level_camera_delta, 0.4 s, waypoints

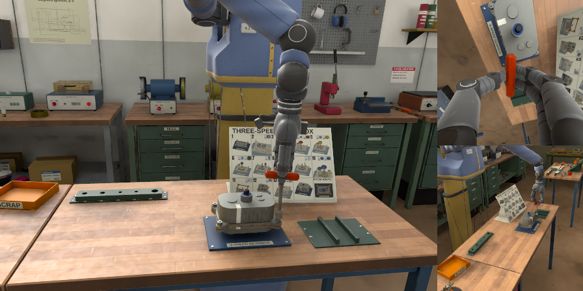R 183 346 827, 0 100 5, 21 -5 98, 12, tips 0 -17 177, 15 17 178, -15 18 178. Base. Camera 552, 1 31 95, 100 -2 0

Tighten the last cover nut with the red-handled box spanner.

R500498501500400500488t500525488i500484494m500477490
